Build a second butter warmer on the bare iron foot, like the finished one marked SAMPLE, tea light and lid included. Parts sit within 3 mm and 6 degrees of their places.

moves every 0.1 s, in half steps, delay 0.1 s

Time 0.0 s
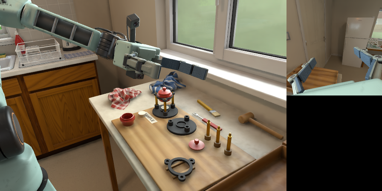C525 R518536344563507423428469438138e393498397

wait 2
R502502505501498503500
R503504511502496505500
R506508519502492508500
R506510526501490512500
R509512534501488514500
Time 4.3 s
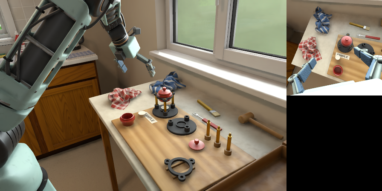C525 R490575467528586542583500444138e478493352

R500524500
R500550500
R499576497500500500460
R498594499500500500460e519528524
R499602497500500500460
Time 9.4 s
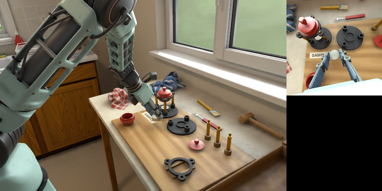C525 R507614442538587532563500423037e484498351

R585488478500482500500
R574502481501484498500
R558512486501486498500
R540522490500490500500
R522528494
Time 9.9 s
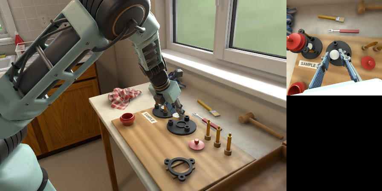C525 R529612437533587538575500433037e489503339

R508524498
R502514501501500498500
R500508500
Re504504497
hold
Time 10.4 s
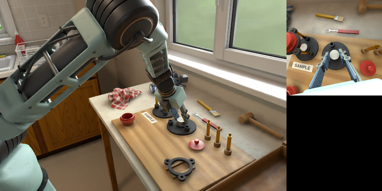C525 R532617436532586538576500435037e492506339

hold
hold
R499500502
R500504504
R501506503
R500508500
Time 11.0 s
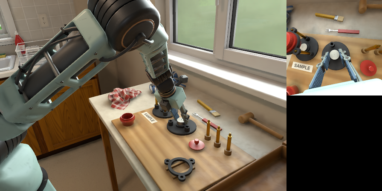C525 R532617436533586538576500435037e492507339

R501508498
R500508500
R500506500
R500506500
hold
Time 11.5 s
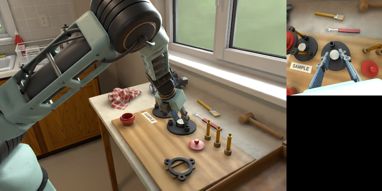C525 R532619436533586538576500435037e493508339

R500504500
hold
R500500500
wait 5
R500500500500500500508
hold
